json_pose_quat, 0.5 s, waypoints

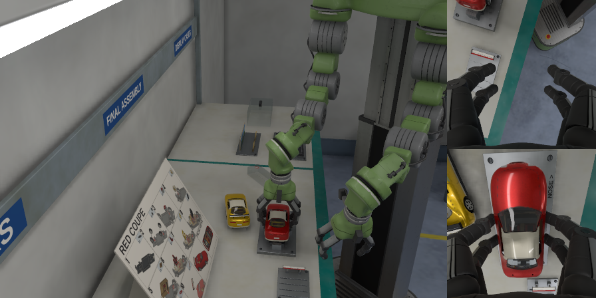R 481 16 50, -8 -7 -99, -70 72 0, 66, tips 18 -42 146, 18 39 146, -18 39 146, -18 -41 146. L 513 279 122, -20 -34 -92, -87 49 0, 75, tips 18 46 147, 18 -46 147, -18 -46 147, -18 46 147. Base. Camera 1337 876 875, -54 -72 -44, -80 60 0
{"right": {"position": [0.481, 0.016, 0.050], "rotation": [0.049, 0.377, -0.925, 0.020], "gripper": 0.066, "thumb": [0.018, -0.042, 0.146], "index": [0.018, 0.039, 0.146], "middle": [-0.018, 0.039, 0.146], "ring": [-0.018, -0.041, 0.146]}, "left": {"position": [0.513, 0.279, 0.122], "rotation": [0.174, 0.493, -0.847, 0.098], "gripper": 0.075, "thumb": [0.018, 0.046, 0.147], "index": [0.018, -0.046, 0.147], "middle": [-0.018, -0.046, 0.147], "ring": [-0.018, 0.046, 0.147]}, "base": [0.000, 0.000, 0.000]}

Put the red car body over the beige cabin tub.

{"right": {"position": [0.481, 0.017, 0.049], "rotation": [0.048, 0.377, -0.925, 0.020], "gripper": 0.051, "thumb": [0.018, -0.019, 0.142], "index": [0.018, 0.001, 0.135], "middle": [-0.018, 0.002, 0.135], "ring": [-0.018, 0.001, 0.134]}, "left": {"position": [0.513, 0.280, 0.122], "gripper": 0.076}}
